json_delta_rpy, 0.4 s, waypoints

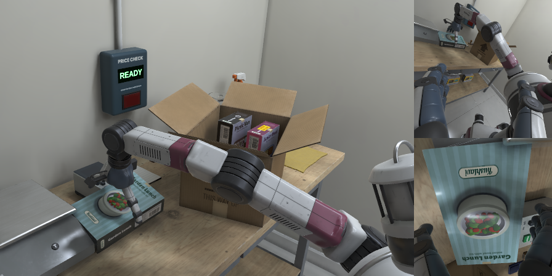R 752 -542 92, 10 -21 -97, 65 -72 22, 126, tips 0 -97 129, 23 92 134, 0 92 134, -23 93 134. L 458 72 217, -1 -99 -11, -92 -3 40, 126, tips 0 76 145, 23 -74 147, 0 -74 147, -23 -74 147. Camera 651 402 708, -14 -91 -40, -99 13 7

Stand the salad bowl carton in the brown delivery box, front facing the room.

{"right": {"position": {"x": 0.6, "y": -1.4, "z": -6.0}, "rotation": {"roll": 0.0, "pitch": -0.1, "yaw": 0.0}, "thumb": {"thumb_x": 0.0, "thumb_y": 3.9, "thumb_z": 3.1}, "index": {"index_x": 0.0, "index_y": -2.6, "index_z": 2.4}, "middle": {"middle_x": 0.0, "middle_y": -2.7, "middle_z": 2.4}, "ring": {"ring_x": 0.0, "ring_y": -2.5, "ring_z": 2.6}}, "left": {"position": {"x": 0.4, "y": -0.1, "z": -0.5}, "rotation": {"roll": 0.0, "pitch": 0.1, "yaw": 0.0}}}
